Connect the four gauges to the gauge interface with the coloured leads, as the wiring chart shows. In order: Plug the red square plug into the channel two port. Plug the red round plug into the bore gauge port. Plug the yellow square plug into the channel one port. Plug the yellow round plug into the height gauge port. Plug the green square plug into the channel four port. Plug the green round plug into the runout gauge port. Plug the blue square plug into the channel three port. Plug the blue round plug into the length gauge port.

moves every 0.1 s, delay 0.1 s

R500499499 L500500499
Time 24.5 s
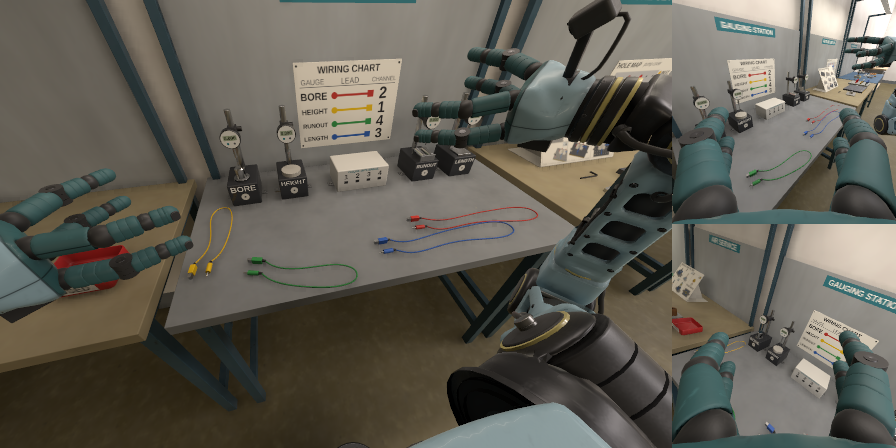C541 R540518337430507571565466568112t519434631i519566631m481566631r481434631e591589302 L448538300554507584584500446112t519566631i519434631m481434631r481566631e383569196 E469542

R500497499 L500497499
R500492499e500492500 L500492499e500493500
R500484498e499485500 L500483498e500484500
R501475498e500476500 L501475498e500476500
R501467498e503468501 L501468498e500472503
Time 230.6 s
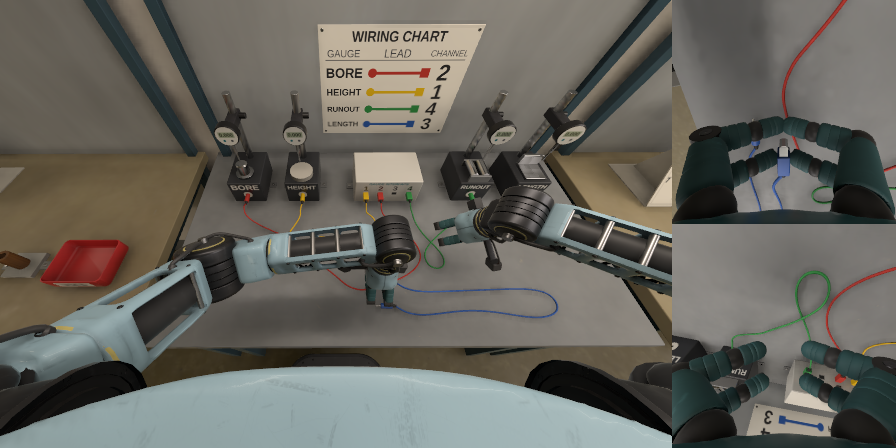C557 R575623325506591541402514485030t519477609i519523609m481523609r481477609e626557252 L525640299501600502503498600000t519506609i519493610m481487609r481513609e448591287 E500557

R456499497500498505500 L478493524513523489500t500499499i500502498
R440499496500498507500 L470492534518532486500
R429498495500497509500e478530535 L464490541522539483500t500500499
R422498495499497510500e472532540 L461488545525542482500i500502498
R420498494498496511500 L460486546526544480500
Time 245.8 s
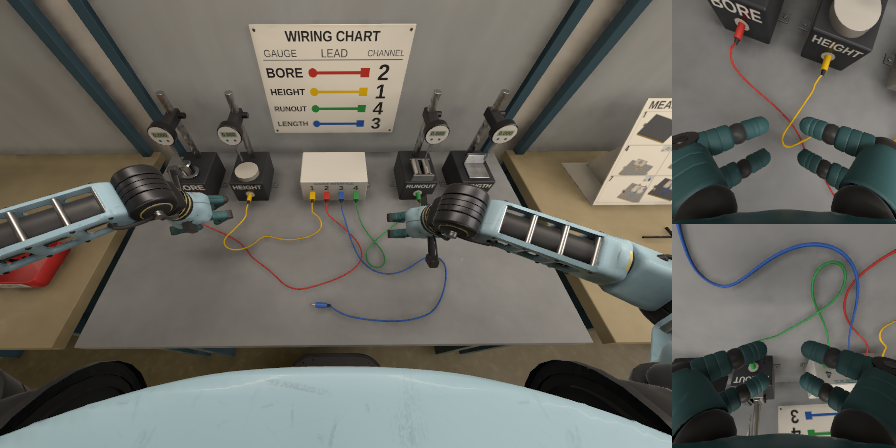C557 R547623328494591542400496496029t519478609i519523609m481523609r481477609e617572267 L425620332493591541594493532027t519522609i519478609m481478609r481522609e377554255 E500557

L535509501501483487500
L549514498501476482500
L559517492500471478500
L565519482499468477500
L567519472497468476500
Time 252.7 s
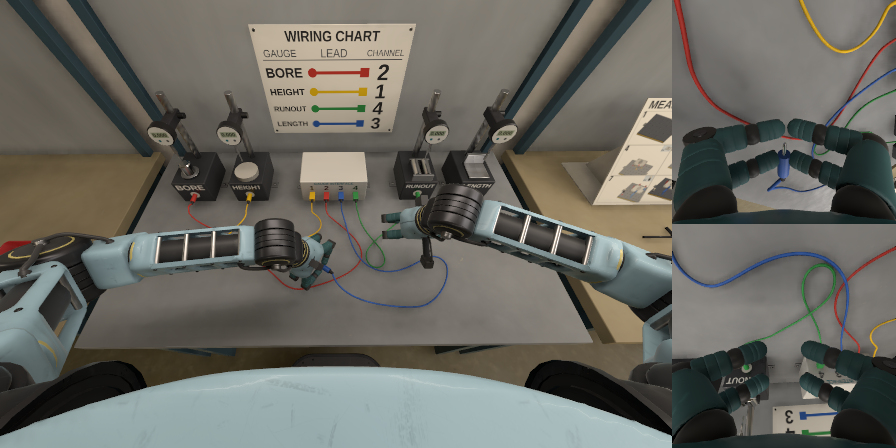C557 R540623326490591540401492492029t519478609i519523609m481523609r481477609e614575270 L492636314533591526558459570001t519510606i519493604m481488607r481512607e400578279 E500557

R437497488491487521500 L513484550522537477500
R433497487489485528500 L511485545520532477500
R435496486487485533500e488513504 L509486539518526479500
R444495488488486534500 L506489530515519483500
R455495490489488531500 L504492521511512488500e500495503
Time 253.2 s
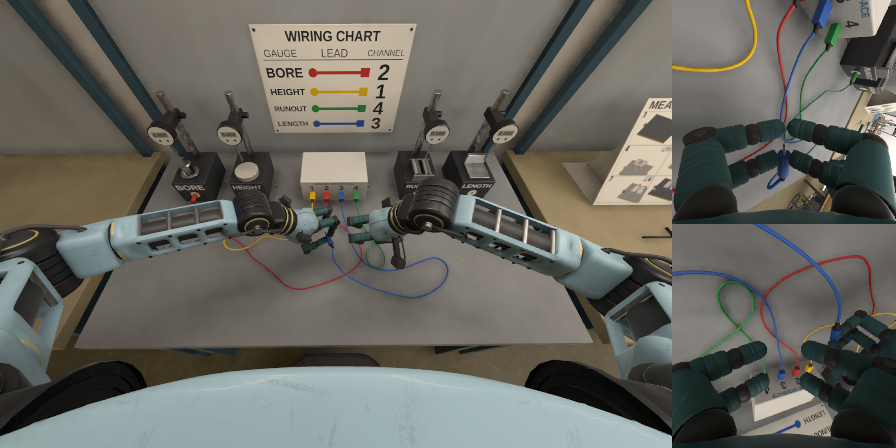C557 R515622321453586521412457479029t519478609i519523609m481523609r481478609e608581273 L498630331567570524564429528001t519510606i519493604m481488607r481512607e397573279 E500557

R468495493492491525500 L502495512507506492500
R479496496495494518500 L501497505
hold
R495499498
L500500499500500500500
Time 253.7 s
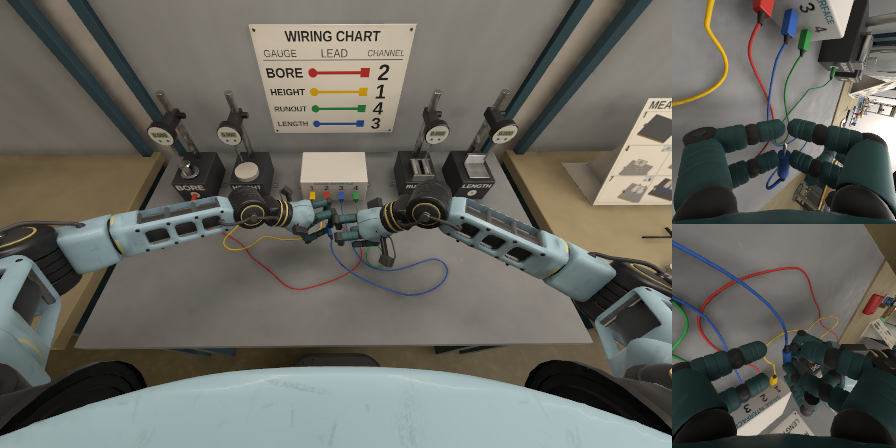C557 R505621319433573510427436476029t519478609i519523609m481523609r481478609e606584272 L498629334573564524561423520001t519510606i519493604m481488607r481512607e397572279 E500557

hold
hold
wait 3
L501499498
hold
hold
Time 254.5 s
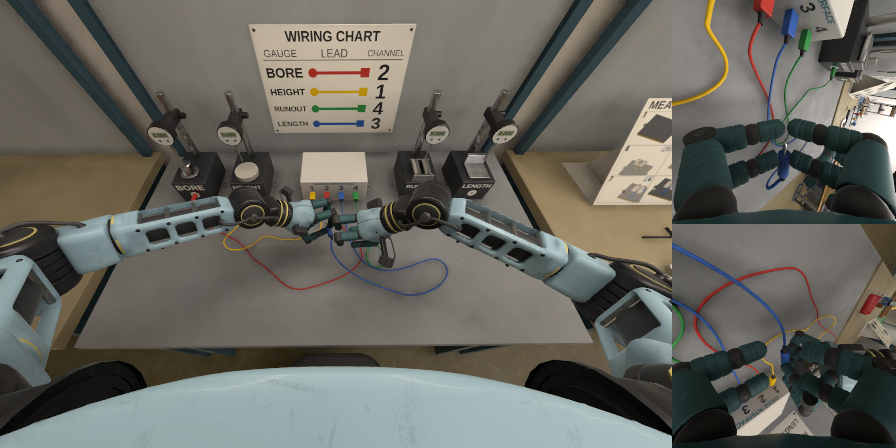C557 R505621319432573510427436476029t519478609i519523609m481523609r481478609e606584272 L498629334573564524561423520001t519510606i519493604m481488607r481512607e397572279 E500557

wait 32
R499500499t500501500i500499500m500498500r500501500
R495505500502501501500
R489511501505503502500
R482518502508505502500
R477523502509505502500t500505500i500495500m500495500r500505500
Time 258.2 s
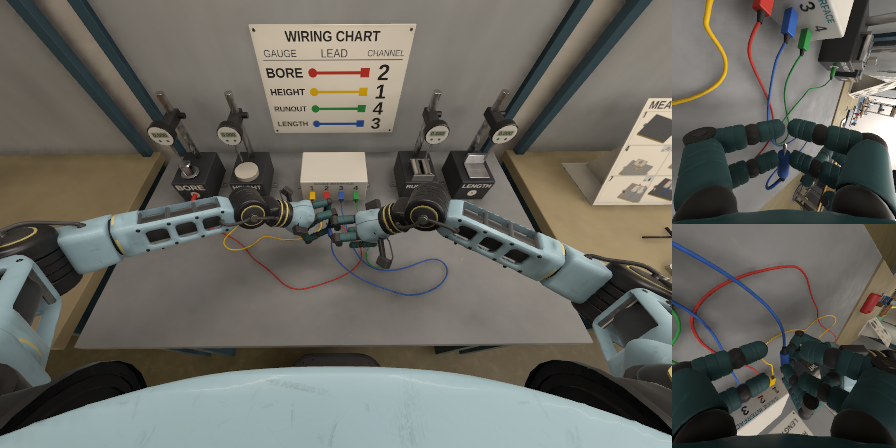C557 R503623320432572513428436475027t519479609i519522609m481521609r481478609e605586271 L498629334573564524561423520001t519510606i519493604m481488607r481512607e397572279 E500557

R478522503507504502500m500495500
R482518503t500505500i500495500m500495500r500505500
R489512502t500505500i500495500m500495500r500505500
R495506500t500505500i500495500m500495500r500505500
Rt500505500i500495500m500495500r500505500
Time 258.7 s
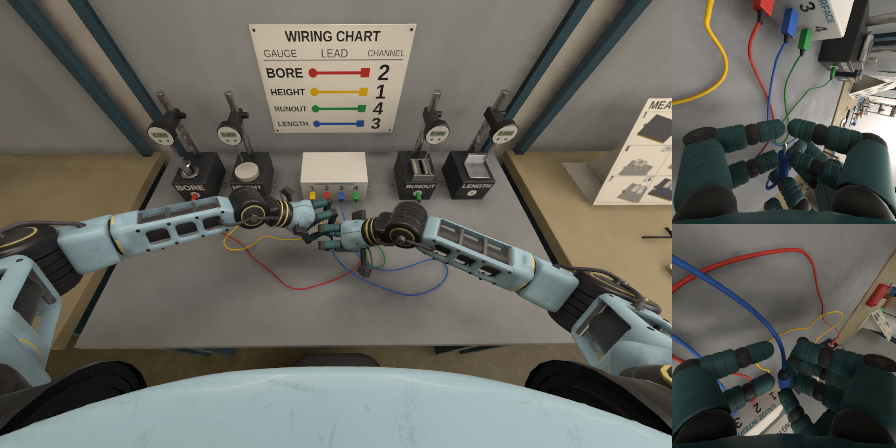C557 R496630321431569521428436473014t519485609i519516609m481515609r481484609e600591271 L498629334573564524561423520001t519510606i519493604m481488607r481512607e397572279 E500557

Rt500505500i500495500m500495500r500505500
Rt500505500i500495500m500500499r500499500
Rt500505500i500495500m500500499r500499500
Rt500505500i500495500
Rt500505500i500495500
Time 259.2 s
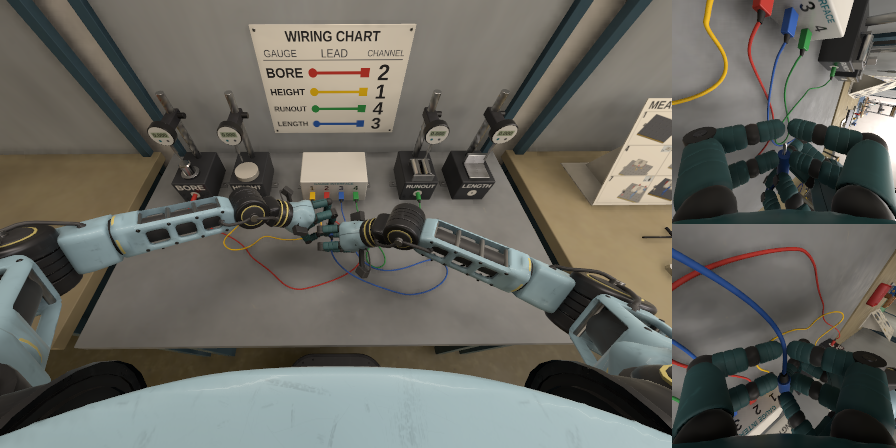C557 R496631321431569521428436474001t519492610i519510610m481513610r481486610e600591271 L498629334573564524561423520001t519510606i519493604m481488607r481512607e397572279 E500557

Rt500504497i500495496m500495497r500506497
Rt500509491i500486488m500486490r500514490
Rt500514486i500479480m500480483r500520483
Rt500515486i500479479m500479481r500520481
hold
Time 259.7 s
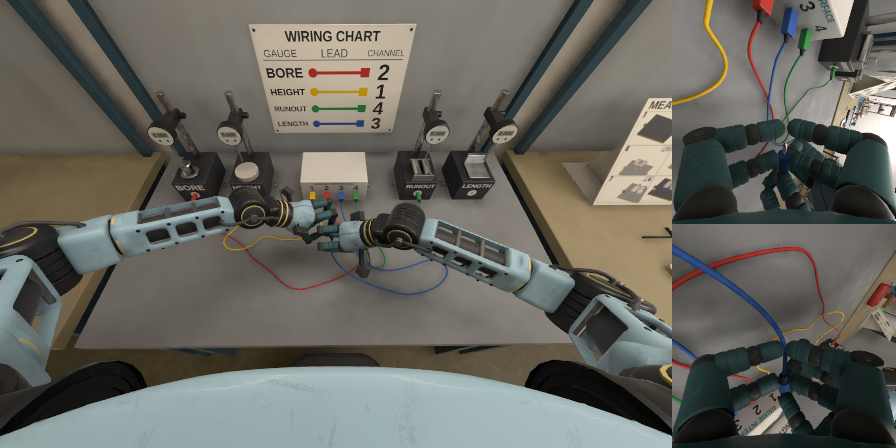C557 R496631321431569521428436474000t519493609i519508609m481511608r481489608e600591271 L498629334573564524561423520001t519510606i519493604m481488607r481512607e397572279 E500557

hold
Rt500512489i500483484
Rm500481482
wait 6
Lt500502502i500497502m500502499r500498499
Lt500505503i500493504m500498501r500502501
Lt500506503i500491505m500495502r500504502
Lt500505502m500495502r500505502
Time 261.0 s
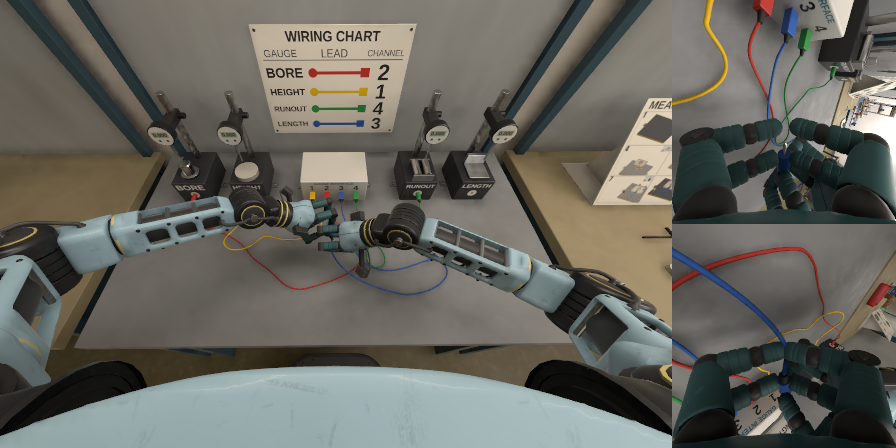C557 R496631321431569521428436474000t519495608i519506607m481511608r481489608e600591271 L498629334573564524561423520010t519514608i519488607m481486608r481514608e397572279 E500557

Li500495502m500495502r500504501
L499498499t500505500i500493500m500494500r500506500
L494495498
R501500499500500499500 L487489498i500496500m500497500
R506500501501501497500 L474481498500500502500
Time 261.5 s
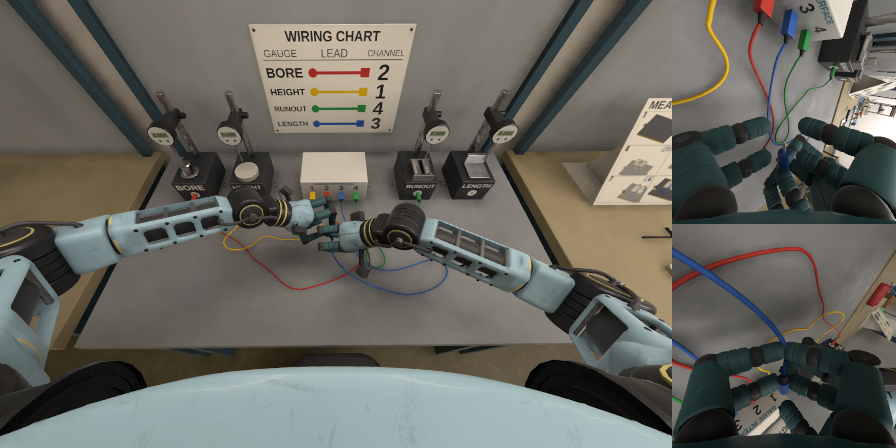C557 R496631321431569521428436474000t519495608i519506607m481511608r481489608e600591271 L497628334573564524561423520025t519521609i519479609m481479609r481521609e396572278 E500557

R515501502502502492500 L461476498501499505500
R530503505503504485500 L447478497501498511500
R546505508504507477500e513485503 L437483496502497518500
R561507511506509472500e517482501 L430490496503496525500
R572507514507510468500e518480501 L426494497503494529500
